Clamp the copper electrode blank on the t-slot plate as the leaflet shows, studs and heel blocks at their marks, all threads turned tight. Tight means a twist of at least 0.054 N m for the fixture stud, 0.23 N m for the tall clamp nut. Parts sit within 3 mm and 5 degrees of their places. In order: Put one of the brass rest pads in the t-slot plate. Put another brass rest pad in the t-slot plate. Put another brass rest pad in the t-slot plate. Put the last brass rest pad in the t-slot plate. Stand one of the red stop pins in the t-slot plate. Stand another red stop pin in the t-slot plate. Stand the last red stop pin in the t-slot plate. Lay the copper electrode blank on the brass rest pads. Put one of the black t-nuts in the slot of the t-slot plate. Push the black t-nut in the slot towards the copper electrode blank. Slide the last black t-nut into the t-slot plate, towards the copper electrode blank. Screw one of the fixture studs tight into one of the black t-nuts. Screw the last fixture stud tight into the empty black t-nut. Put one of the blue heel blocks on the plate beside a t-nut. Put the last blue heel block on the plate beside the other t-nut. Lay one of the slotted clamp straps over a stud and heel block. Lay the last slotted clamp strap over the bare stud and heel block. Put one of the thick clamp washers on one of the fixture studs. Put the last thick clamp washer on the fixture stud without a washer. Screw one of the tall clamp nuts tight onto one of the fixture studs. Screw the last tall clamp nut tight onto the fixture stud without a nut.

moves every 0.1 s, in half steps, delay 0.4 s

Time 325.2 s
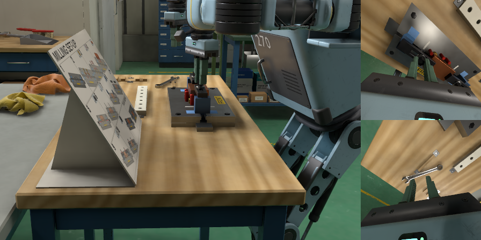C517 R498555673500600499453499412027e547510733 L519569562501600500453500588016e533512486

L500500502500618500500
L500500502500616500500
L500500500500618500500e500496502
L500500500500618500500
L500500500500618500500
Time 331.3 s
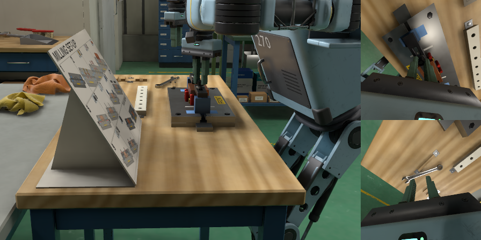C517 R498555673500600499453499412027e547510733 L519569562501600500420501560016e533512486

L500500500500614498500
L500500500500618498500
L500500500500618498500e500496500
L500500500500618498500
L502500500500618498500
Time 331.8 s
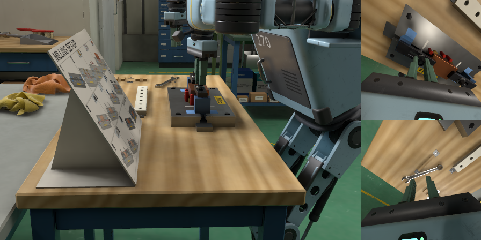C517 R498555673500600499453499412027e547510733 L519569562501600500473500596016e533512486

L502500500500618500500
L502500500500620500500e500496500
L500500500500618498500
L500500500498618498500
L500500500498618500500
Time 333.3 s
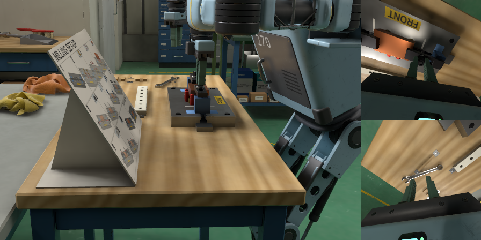C517 R498555673500600499453499412027e547510733 L519569562501600500508500400016e533512486

L500500500500600502500
L500500500500562502500
hold
hold
hold
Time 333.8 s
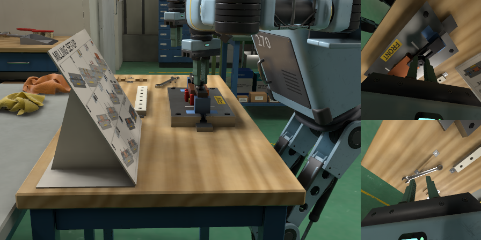C517 R498555673500600499453499412027e547510733 L519569562502600500416501446016e533512486

L498500502500500500510
L498500502500500500509
L500500500
hold
L502500500500476500500
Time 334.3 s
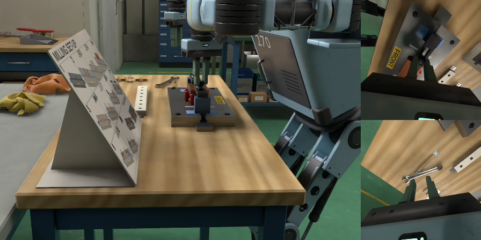C517 R498555673500600499453499412027e547510733 L519569562501600500408501461017e533512486

L500500500500436500500
L500500500500404502500e500496502
L500500500500388502500
L500500500500384500500
L500500500500382500500e500498500
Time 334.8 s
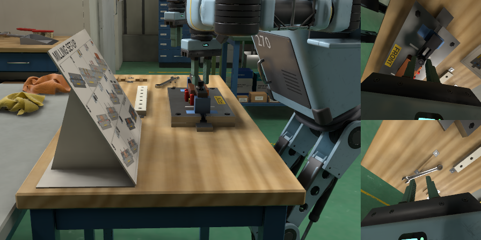C517 R498555673500600499453499412027e547510733 L519569562501600500414501449025e533512486

L500500500500382502500
L500500500500382502500
L500500500500382500500e500498500
L500500500500382500500
L500500500500382500500
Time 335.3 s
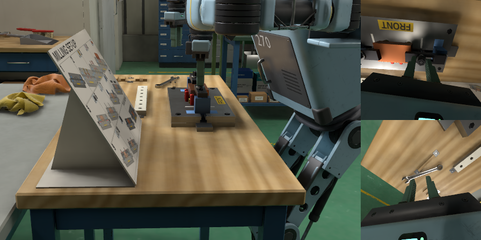C517 R498555673500600499453499412027e547510733 L519569562501600500502500400025e533512486

L500500500500382500500
L500500500500382500500e500496500
L500500500500382500500
L500500500500382500500
L500500500500382500500
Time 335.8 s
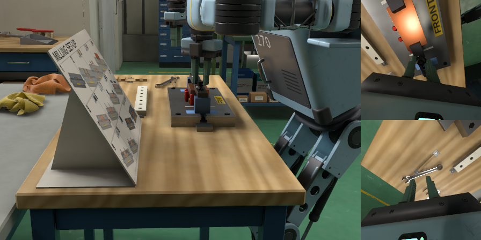C517 R498555673500600499453499412027e547510733 L519569562501600501591499458025e533512486

L500500500498382500500e498496504
L500500500498382500500
L500500500500382502500
L500500500500382502500
L500500500500382500500e500496498
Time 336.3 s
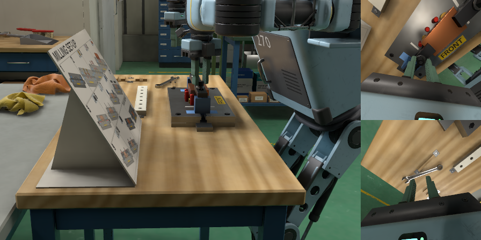C517 R498555673500600499453499412027e547510733 L519569562501600501584499554025e533513486

L500500500500382500500
L500500500500386502500
L500500500500392502500
L500500500500418500500
L500500500500460500500
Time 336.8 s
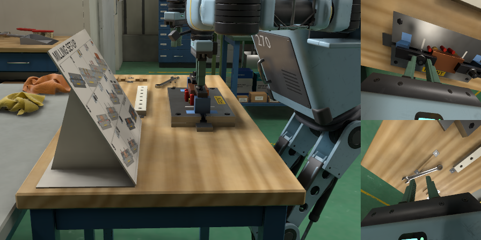C517 R498555673500600499453499412027e547510733 L519569562501600500478500598025e533512486

hold
hold
hold
L500500500500500500475
hold
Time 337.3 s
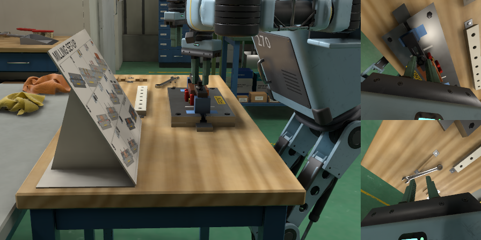C517 R498555673500600499453499412027e547510733 L519569562501600500420501560025e533513486

hold
hold
L500500500500524500500e500492500
L500500500500566500500
L500500500500598500500
L500500500500612498500
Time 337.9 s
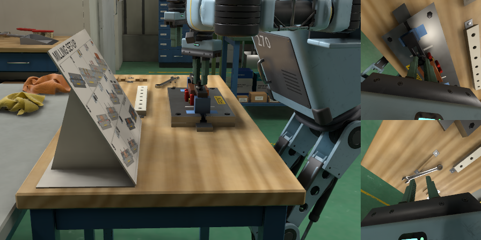C517 R498555673500600499453499412027e547510733 L519569562501600500420501560016e533513486

L500500500500616498500e500496500
L500500500500618500500
L500500500500618500500
L500500500500618498500
L498500500500618498500e500496500
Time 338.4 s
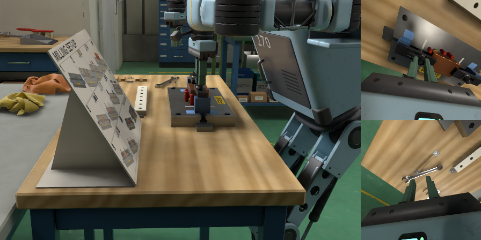C517 R498555673500600499453499412027e547510733 L519569562501600500484500599016e533513486

L500500500500618500500
L500500500500618500500
L500500500500618500500
L500500500500618500500e500496500
L500500500500618500500
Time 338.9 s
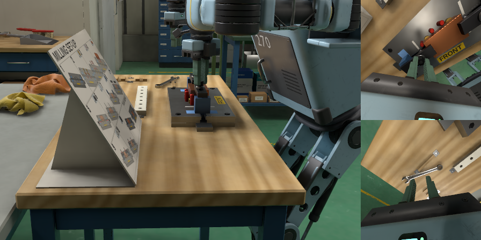C517 R498555673500600499453499412027e547510733 L519569562501600500574499567016e533512486

L500500500500618500500
L500500500500618500500e500498500
L500500500500618500500
L500500500500618498500
L500500500500618498500e500498500
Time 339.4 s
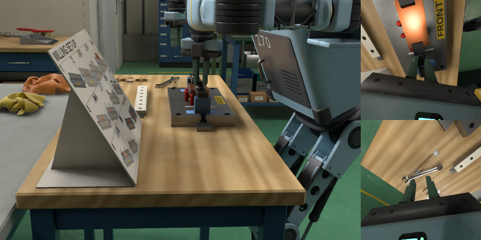C517 R498555673500600499453499412027e547510733 L519569562501600500593499463016e533512486

L500500500500618500500
L500500500500618500500
L500500500500618500500
L500500500500616498500e500496500
L500500500500610498500
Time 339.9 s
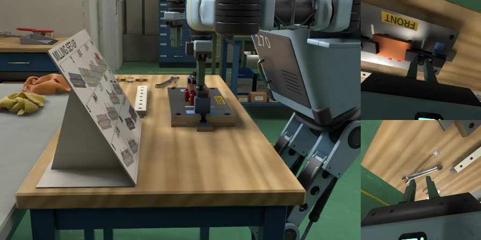C517 R498555673500600499453499412027e547510733 L519569562501600500497500400016e533512486

L500500500500582500500
L500500500500540500500
hold
hold
L500500500500500500510
